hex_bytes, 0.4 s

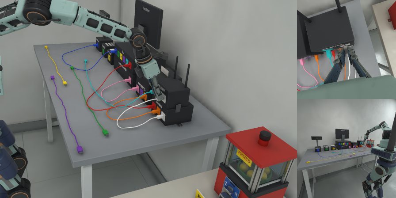R 89 556 1125, 39 91 16, 41 -1 -91, 12. Base. Camera 1547, 4 46 89, 100 -8 0

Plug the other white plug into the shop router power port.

7C47FF7E78007F2808FFE800800800
